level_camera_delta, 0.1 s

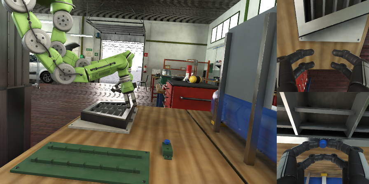R -14 225 1104, 33 94 -1, -2 2 100, 14, tips 19 -15 130, 18 16 131, -18 6 130, -18 -6 130. L -81 188 1389, -2 100 0, -100 -2 6, 42, tips 18 29 130, 18 -29 131, -18 -29 131, -18 29 131. Base. Camera 288, 1 12 99, 100 -8 0

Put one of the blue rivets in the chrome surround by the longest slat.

R500501500500500500499t500499500i500500501m500501500r500499500 L500500500500500500499t500500500i500500500m500500500r500499500 B500500500
